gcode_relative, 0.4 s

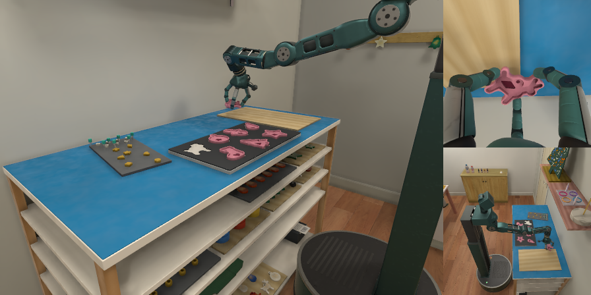R 700 -11 861, 29 -1 -96, 50 85 15, 69, tips 0 -42 152, 36 21 152, -39 23 152. Base. Camera -126 1043 1115, 61 -71 -34, -76 -65 -1

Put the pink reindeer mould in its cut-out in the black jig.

G91 G1 X-6.8 Y94.7 Z5.0 A13.4 B-0.5 C-26.4 S54.4
